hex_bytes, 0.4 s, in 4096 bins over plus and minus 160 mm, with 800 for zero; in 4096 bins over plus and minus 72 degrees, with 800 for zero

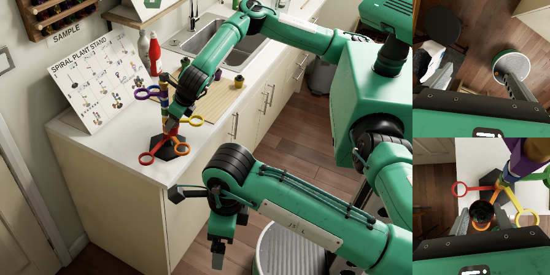R -97 784 900, -35 92 15, 38 -1 93, 49. L 49 645 383, 0 100 0, 18 0 98, 110. Base. Camera 979, 2 69 73, 100 -3 0

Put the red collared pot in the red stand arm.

8C753CB6E84E803761953800800800800800800000800800800
